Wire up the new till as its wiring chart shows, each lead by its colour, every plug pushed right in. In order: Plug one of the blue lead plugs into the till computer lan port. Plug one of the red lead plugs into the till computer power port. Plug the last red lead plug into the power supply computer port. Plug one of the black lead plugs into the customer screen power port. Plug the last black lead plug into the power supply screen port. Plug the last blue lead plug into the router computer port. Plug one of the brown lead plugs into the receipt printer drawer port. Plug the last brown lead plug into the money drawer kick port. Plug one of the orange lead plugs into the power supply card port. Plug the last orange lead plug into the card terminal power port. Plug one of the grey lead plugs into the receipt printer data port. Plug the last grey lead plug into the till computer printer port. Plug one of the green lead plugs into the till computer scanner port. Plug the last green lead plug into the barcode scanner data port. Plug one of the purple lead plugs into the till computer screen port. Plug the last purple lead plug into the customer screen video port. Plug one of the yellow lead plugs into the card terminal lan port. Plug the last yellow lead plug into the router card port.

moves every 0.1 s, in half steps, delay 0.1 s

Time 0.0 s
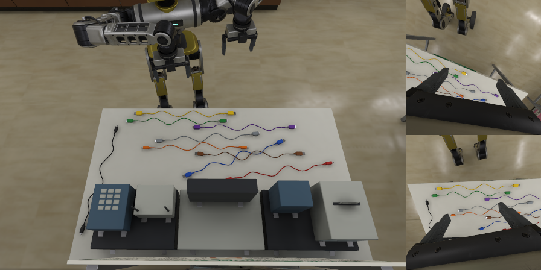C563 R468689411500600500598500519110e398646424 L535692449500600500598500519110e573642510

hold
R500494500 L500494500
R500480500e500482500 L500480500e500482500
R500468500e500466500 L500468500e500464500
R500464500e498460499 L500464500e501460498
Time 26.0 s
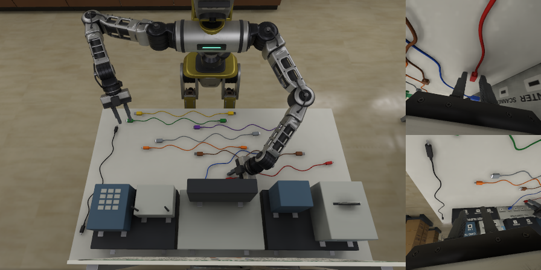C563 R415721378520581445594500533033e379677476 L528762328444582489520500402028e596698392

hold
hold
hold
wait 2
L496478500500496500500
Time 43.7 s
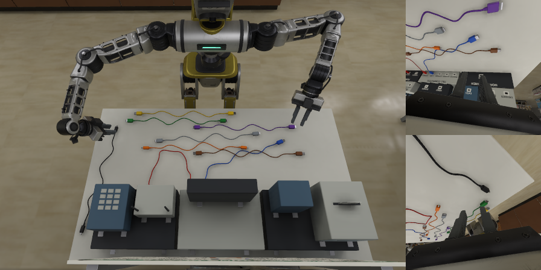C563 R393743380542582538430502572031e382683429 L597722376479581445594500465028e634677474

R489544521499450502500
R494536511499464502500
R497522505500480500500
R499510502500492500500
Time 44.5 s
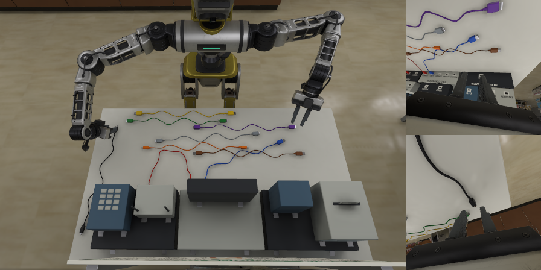C563 R388753387519583553405501532031e383685426 L597722376479581445594500465028e634677474

R506544519
R503538511
R502522505
hold
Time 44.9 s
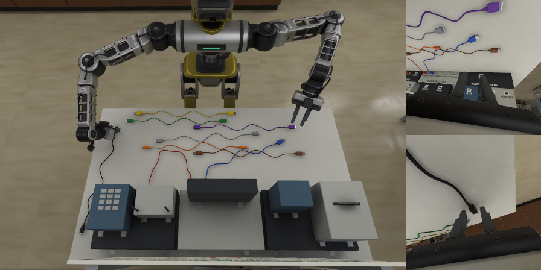C563 R389761391517582555405500531031e384687426 L597722376479581445594500465028e634677474

hold
R500500500500500500469
hold
hold
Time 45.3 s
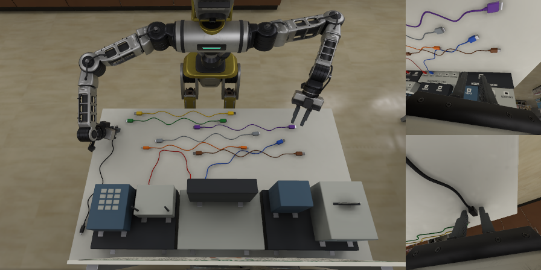C563 R389762391517582555405500531013e384688427 L597722376479581445594500465028e634677474

hold
hold
hold
R507482508500506500500
R516464525500514500500
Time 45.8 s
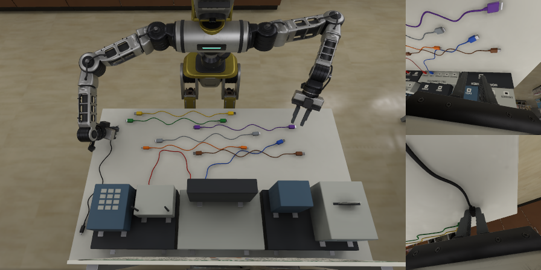C563 R389762391517582555405500531012e384688427 L597722376479581445594500465028e634677474

R536462555500528500500
R557470585500544500500
R573472597501554498500
R584470594499560497500
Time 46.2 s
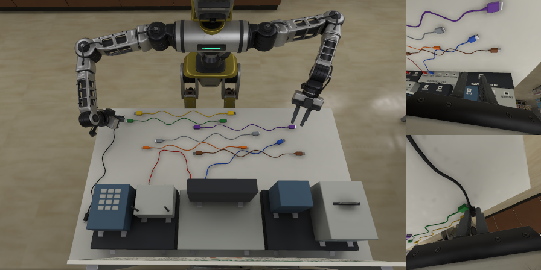C563 R398755405530582548416499554012e378683441 L597722376479581445594500465028e634677474

R601470574501564498500
R616472546501566498500
R627478508501566498500
R629482478499564497500
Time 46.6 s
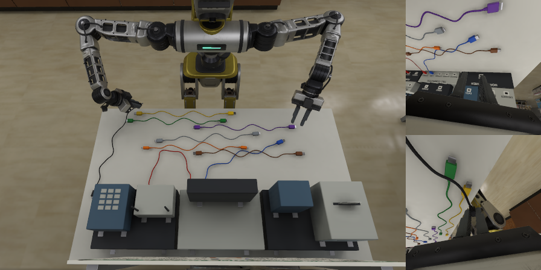C563 R421749418548583529450500586012e377675465 L597722376479581445594500465028e634677474

R628484459499560497500
R626484449501558498500
R618488440500556500500
R604490435498554499500
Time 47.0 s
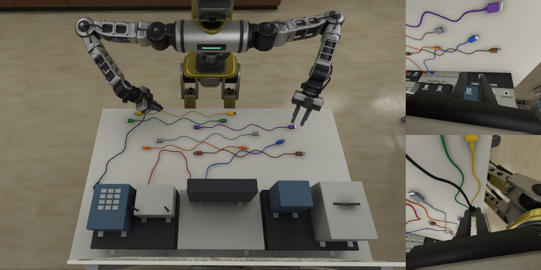C563 R445745411556582508486499599012e377675463 L597722376479581445594500465028e634677474

R592490424498554499500
R581490412499556497500e512530396
R569492396499558497500
R553494379498558499500
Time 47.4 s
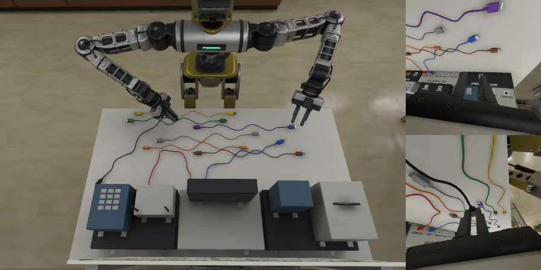C563 R467743392554582483532499595012e378682444 L597722376479581445594500465028e634677474

R541496368498558499500
R528498361497558501500
R527500363497560501500
R537500370497562501500e577522398
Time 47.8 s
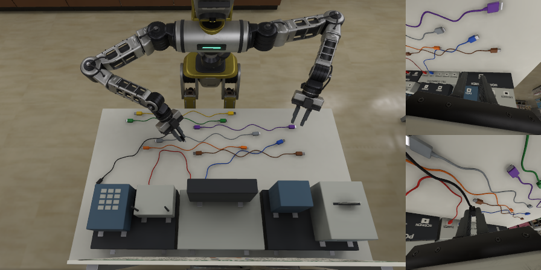C563 R474743368544582464564500577012e387688421 L597722376479581445594500465028e634677474

R559496393498564499500
R588490431500564500500
R602474452499562502500
R589446443497562501500
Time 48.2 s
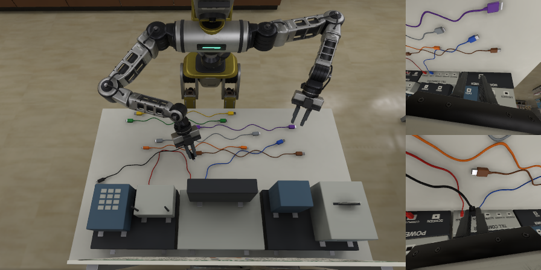C563 R490741345520582447594499535012e406693399 L597722376479581445594500465028e634677474

R563438425497554501500
R535458408500538500500e592474463
R513484407500522500500e560482480
R499502425e534494491
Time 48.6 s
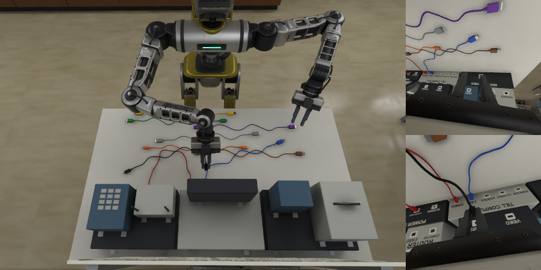C563 R501732331501582443600500502012e432691385 L598722376479581445594500465028e634677474

R498508453e515500497
R498506478
hold
hold
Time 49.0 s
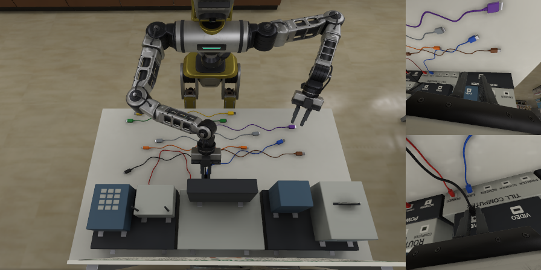C563 R501732319499582443600500499012e437690384 L597722376479581445594500465028e634677474

hold
R498500499
R496500495
R496498491
R497498489
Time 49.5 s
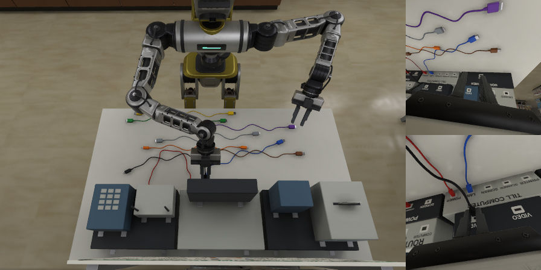C563 R500732319499582443600500499012e437690384 L597722376479581445594500465028e634677474

R498498490
R498500490
R500500491
R500500491
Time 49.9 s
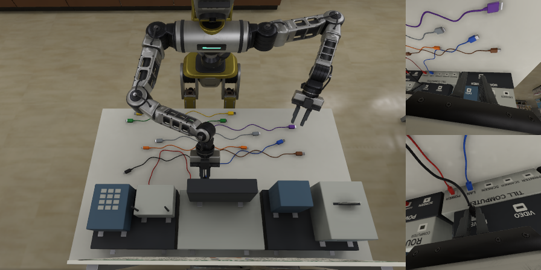C563 R500732317499582443600500499012e438690384 L597722376479581445594500465028e634677474

R499500488498500499500
R499500488
R500500487
R500500487
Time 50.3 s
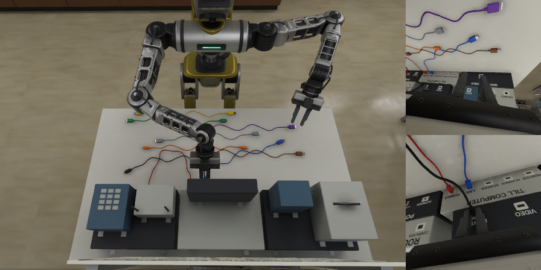C563 R500732315499582442600500499012e439690384 L597722376479581444594500465028e634677474

R499500484
R500500482496500500500
R501500480
R500500482
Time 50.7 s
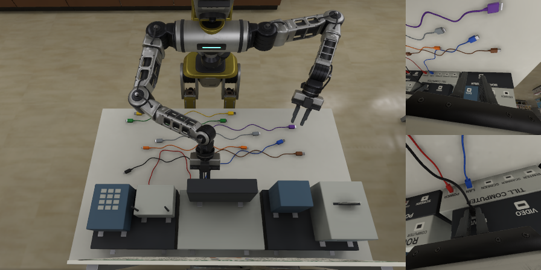C563 R500732314499582442600500499012e440689384 L597722377479581444594500465028e634677474

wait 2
R500500487
R501500485
R500500482494500499500
hold
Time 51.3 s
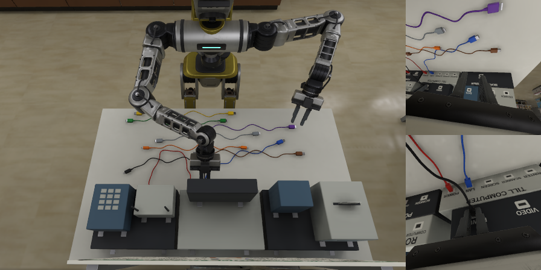C563 R500732313499582443600500499012e440689383 L597722377479580444594500465028e634677474

hold
R500500491
R499500497494498499516
R500500500
R501502503498500499500
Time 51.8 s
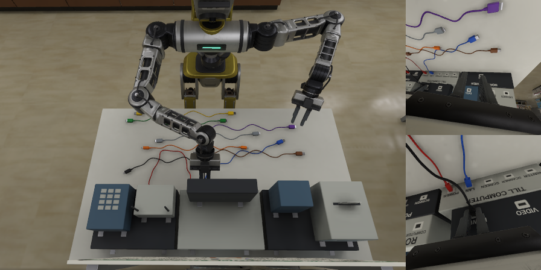C563 R500732313499581442600500499013e439690384 L597722376479581445594500465028e634677474

hold
R499498502
R499482515
R498464538500504500500
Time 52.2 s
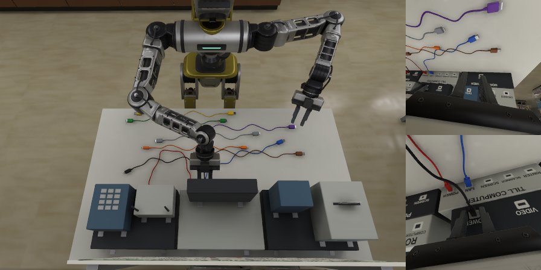C563 R500732313500580441600500499028e439690384 L598722376479581445594500465028e634677474

R489458569500514500500e474478502
R472466587500526500500
R429492566500536500500
R389518534501540498500
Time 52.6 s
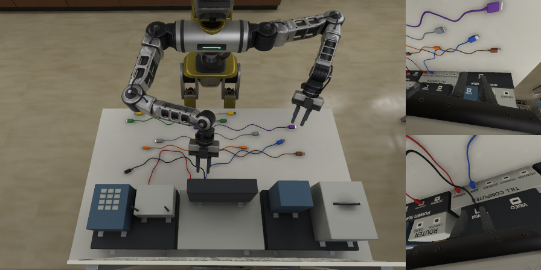C563 R498725324496580440600499492028e433687384 L598722376479581445594500465028e634677474

R367534516503540499500e422514531
R364536514503538499500e421510537
R368534514503538499500
R368534514500538500500
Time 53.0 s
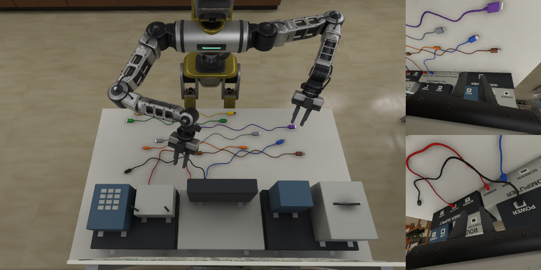C563 R475728332480580444593499464028e417690391 L597722376479581445594500465028e634677474

R368534514500538500500
R368534514500538500500e441502548
R371532513500538500500
R374534512501538498500
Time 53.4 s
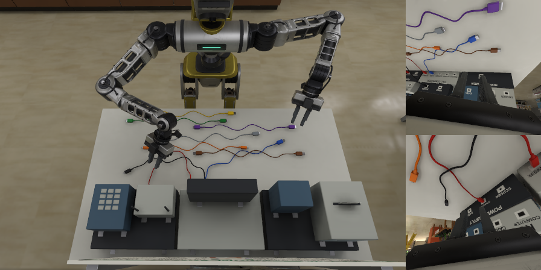C563 R442737335464581453577498437028e403692402 L597722376479581445594500465028e634677474

R386546510501538498500
R406556507500536500500
R443556501500526500500
R474548498500518500500
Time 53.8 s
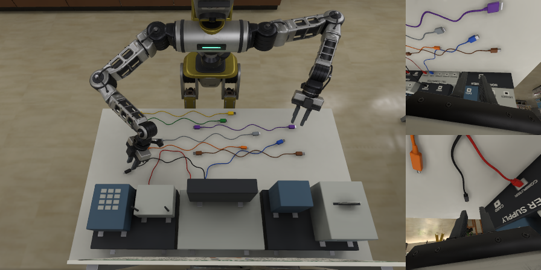C563 R420745337455581464559497420028e396694410 L597722376479581445594500465028e634677474

R495528497
R501510498
R503500499500500500500
R500500500
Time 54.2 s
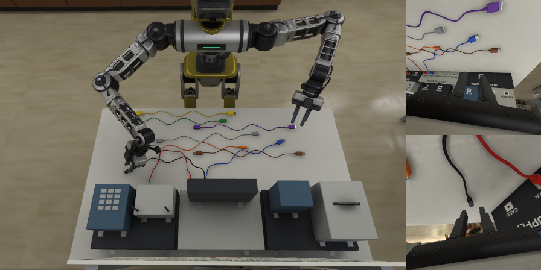C563 R415753337451581469550497413028e397697409 L598722376479581445594500465028e634677474

R500502500
R505510507504500502500e503496495
R509522514506500501500
R506528510
